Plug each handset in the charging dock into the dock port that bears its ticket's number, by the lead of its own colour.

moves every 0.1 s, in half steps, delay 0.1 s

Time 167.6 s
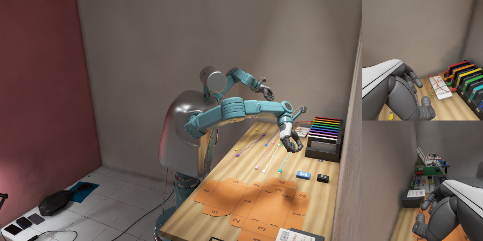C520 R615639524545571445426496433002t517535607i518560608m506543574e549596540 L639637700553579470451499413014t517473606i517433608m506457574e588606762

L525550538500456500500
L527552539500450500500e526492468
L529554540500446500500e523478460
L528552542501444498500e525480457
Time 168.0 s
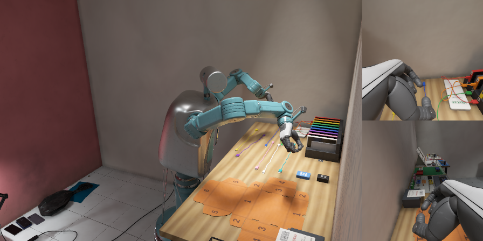C520 R615639524545571445426496433002t517535607i518560608m506543574e549596540 L645648708560579488482499402014t517474606i517432608m506457574e593607758

L528552542502442501500e529486454
L529554540500444500500e532498452
L529554540500444500500e533512459
L528554542500444500500e535524460
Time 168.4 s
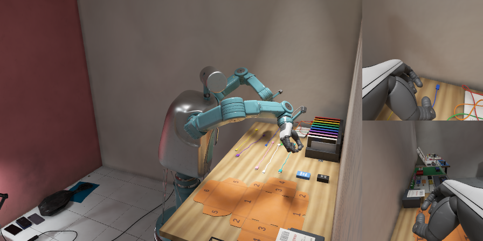C520 R615639524545571445426496433002t517535607i518560608m506543574e549596540 L651659718560579514523500403014t517474606i517432608m506457574e599604749

L528554542500444500500
L528554542501444498500
L529556543500446500500
L533556545500448500500
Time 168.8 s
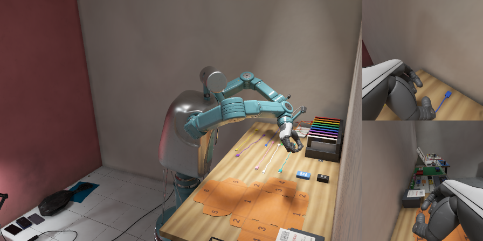C520 R615639524545571445426496433002t517535607i518560608m506543574e549596540 L657673729547579539565500424014t517474606i517432608m506457574e607613739

L533558545500452500500
L531558544500462500500
L529558543501474498500
L523554537501486498500
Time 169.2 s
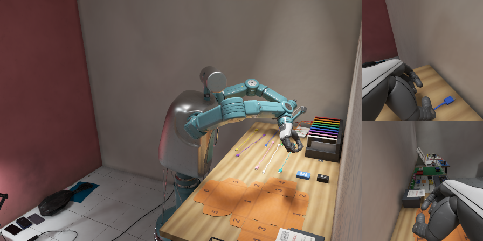C520 R615639524545571445426496433002t517535607i518560608m506543574e549596540 L663685739533579551584500445014t517474606i517432608m506457574e612624733

L517550527
L509530514
L503510504
hold
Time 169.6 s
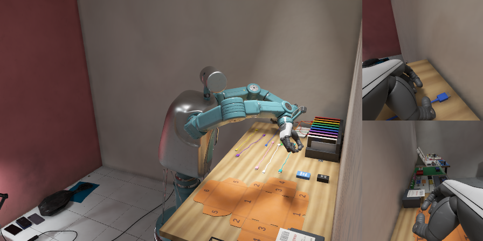C520 R615639524545571445426496433002t517535607i518560608m506543574e549596540 L666692743532579552585500447014t517474606i517432608m506457574e613629731

hold
L512514516500498500500
L522528532500496500500
L522536535500494500500
L519534528500492500500
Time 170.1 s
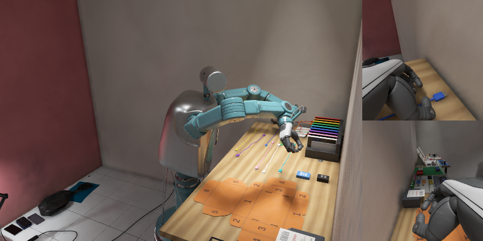C520 R615639524545571445426496433002t517535607i518560608m506543574e549596540 L668695746532579553586500449014t517474606i517432608m506457574e614632730

L514530521
L510526515
L506518510
L504512505
